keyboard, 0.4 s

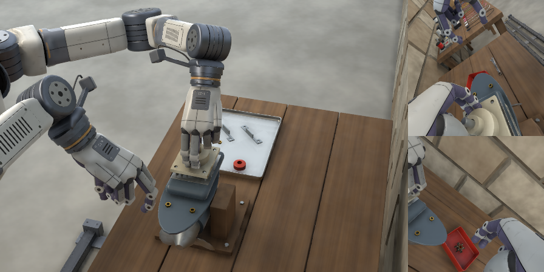R -157 723 743, 0 100 0, 96 0 -30, 64, tips 15 7 124, 24 87 125, 7 86 125, -10 40 66, -21 39 59. L -38 772 924, 0 100 0, 16 0 99, 51, tips 15 -13 124, 24 -78 125, 6 -79 125, -10 -43 56, -22 -42 51. Base. Camera 1012, -2 62 78, 100 3 0

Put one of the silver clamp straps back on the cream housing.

L> f12 x15
